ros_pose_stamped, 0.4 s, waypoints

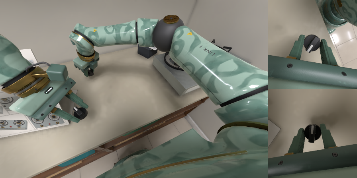R 622 60 62, 29 24 -93, 64 -77 0, 36. L 343 89 139, -24 -29 -93, -80 60 2, 36. Base. Camera 177 -28 406, 55 -23 -80, -38 -93 0
right_pose: {position: {x: 0.6216, y: 0.0603, z: 0.0624}, orientation: {x: -0.922, y: -0.335, z: -0.180, w: 0.067}}
right_gripper: {position: 0.0358}
left_pose: {position: {x: 0.3431, y: 0.0885, z: 0.1393}, orientation: {x: 0.441, y: -0.877, z: 0.077, w: 0.174}}
left_gripper: {position: 0.0362}
base: {forward: 0.0000, left: 0.0000, turn_left: 0.000}

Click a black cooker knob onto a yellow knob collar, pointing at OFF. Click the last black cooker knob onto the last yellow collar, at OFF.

right_pose: {position: {x: 0.6019, y: -0.0511, z: 0.1109}, orientation: {x: -0.914, y: -0.361, z: -0.172, w: 0.073}}
right_gripper: {position: 0.0242}
left_pose: {position: {x: 0.3489, y: 0.0713, z: 0.1390}, orientation: {x: 0.441, y: -0.877, z: 0.076, w: 0.173}}
left_gripper: {position: 0.0239}
